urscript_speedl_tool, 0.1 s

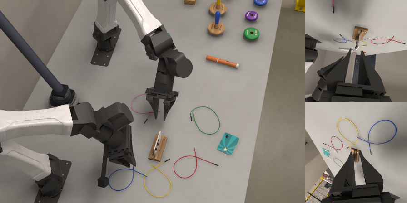R -110 1177 594, 43 90 9, -90 43 4, 18. L -21 1196 771, -20 66 -72, 96 -2 -28, 24. Camera 1278, -3 82 57, 100 4 0

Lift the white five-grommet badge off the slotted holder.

speedl(in_tool([-0.015, -0.038, 0.060, -0.14, -0.13, 1.23]), a=5) # right
rq_move(195) # right
speedl(in_tool([0.010, 0.013, 0.061, 0.00, -0.06, -0.01]), a=5) # left
rq_move(173) # left
